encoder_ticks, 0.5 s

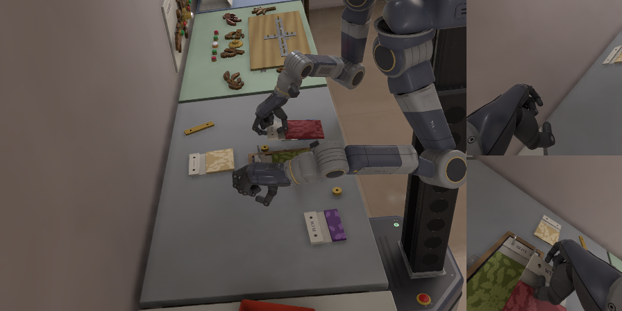R joints 32 11 -73 113 -7 -88 44, 393 -26 82, -7 11 -99, 100 0 -7, 17, tips 18 24 107, 17 68 107, 7 45 63, -10 43 56, -22 42 51. L joints -60 -27 85 113 59 -45 -43, 469 347 163, 54 4 -84, -82 28 -51, 22, tips 16 -21 107, 17 -72 108, 6 -44 74, -10 -40 66, -22 -39 60. Torso joints 620. Base. Camera 390 1211 944, 9 -80 -60, -99 -1 -14
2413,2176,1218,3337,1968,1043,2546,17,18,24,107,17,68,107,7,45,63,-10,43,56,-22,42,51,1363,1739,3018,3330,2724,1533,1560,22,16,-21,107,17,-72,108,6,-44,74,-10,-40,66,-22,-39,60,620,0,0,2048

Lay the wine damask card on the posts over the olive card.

2390,2186,1221,3332,1973,1038,2568,2,18,36,103,19,58,103,7,45,63,-10,44,55,-22,42,51,1363,1738,3018,3330,2725,1533,1559,22,16,-21,107,16,-72,108,6,-44,74,-10,-41,65,-21,-39,60,620,0,0,2048
